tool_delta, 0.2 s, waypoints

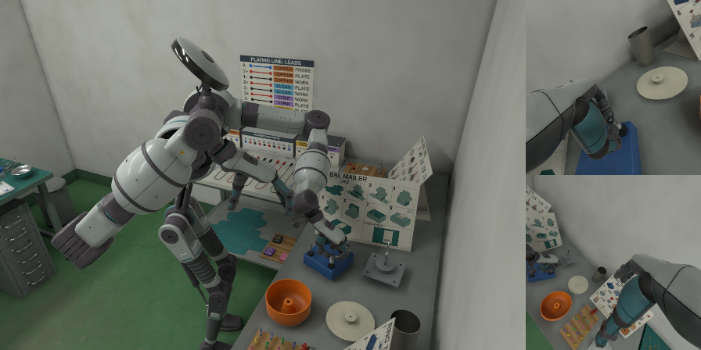R -28 553 789, 1 100 0, 99 -1 -11, 119, tips 21 -14 152, 30 130 154, 6 130 155. L 240 1027 1096, 7 100 -6, -89 9 44, 8, tips 24 -37 133, 27 -75 135, 9 -55 79. Base. Camera 1127, -2 51 86, 100 3 0

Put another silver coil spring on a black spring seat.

R500500500t500500500i500500500m500500500 L501496458500500500508t500505500i499492500m500501506 B500500500
